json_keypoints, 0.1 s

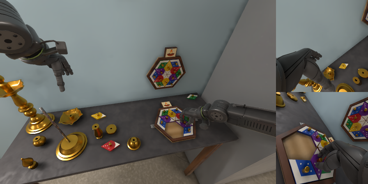R 431 -359 32, 0 0 -100, 91 42 0, 15, tips 13 25 105, 20 52 106, 6 53 106, -8 34 51, -18 34 46. L 503 139 342, 0 0 -100, -100 1 0, 81, tips 13 10 103, 18 -89 104, 3 -90 105, -11 -90 102, -24 -88 86. Base. Camera 141 -26 553, 74 -18 -65, -23 -97 0
{"right": {"points": [430.4, -358.6, 151.8, 414.8, -366.3, 31.8, 446.8, -351.5, 31.9], "thumb": [12.9, 24.6, 104.8], "index": [19.9, 52.0, 105.5], "middle": [5.6, 53.0, 106.0], "ring": [-8.3, 34.3, 51.4], "little": [-17.9, 33.6, 46.5]}, "left": {"points": [503.1, 138.7, 462.3, 452.7, 139.2, 342.4, 553.3, 138.2, 342.2], "thumb": [12.6, 10.3, 103.3], "index": [17.7, -89.1, 104.2], "middle": [3.4, -89.6, 105.2], "ring": [-10.5, -90.1, 102.1], "little": [-23.7, -87.9, 85.7]}, "base": [0.0, 0.0, 0.000]}

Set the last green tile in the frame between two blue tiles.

{"right": {"points": [430.9, -358.7, 151.5, 412.1, -368.0, 31.5, 450.5, -350.1, 31.5], "thumb": [12.9, 22.2, 104.8], "index": [19.9, 56.4, 105.6], "middle": [5.6, 57.4, 105.9], "ring": [-8.2, 33.3, 53.8], "little": [-17.9, 32.6, 48.8]}, "left": {"points": [503.0, 138.6, 462.4, 452.6, 139.2, 342.4, 553.2, 138.2, 342.3]}, "base": [0.1, 0.0, 0.000]}
